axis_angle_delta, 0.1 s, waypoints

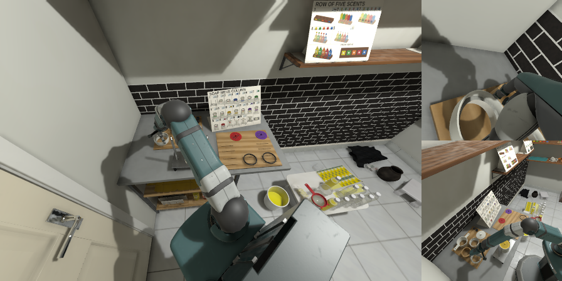R 737 -32 876, 1 0 -100, 100 -7 1, 68, tips 15 -11 123, 16 100 126, 6 44 63. Base. Head -39 49. Camera 1 124 1598, 51 -42 -75, -63 -77 0

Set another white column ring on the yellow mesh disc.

position: -6.1 -2.9 5.4; rotation: 0.11 0.91 0.40 0.3; gripper: 5.3; thumb: 0.1 1.8 0.4; index: 0.0 -1.4 0.3; middle: 0.0 0.0 0.0
base: 0.1 0.0 0.0
head: 0.5 0.1
